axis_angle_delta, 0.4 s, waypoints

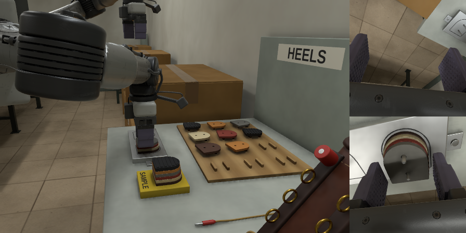R 331 -363 828, 0 0 -100, -32 -95 0, 61. L 447 -40 1083, 0 0 -100, 0 -100 0, 94. Base. Camera 63 -974 1091, 49 82 -30, 86 -51 0

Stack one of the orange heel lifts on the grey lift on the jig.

right position: 5.9 -3.3 3.6; rotation: 0.01 0.00 1.00 3.3
left position: 0.0 0.0 0.0
base: 0.0 0.0 0.0
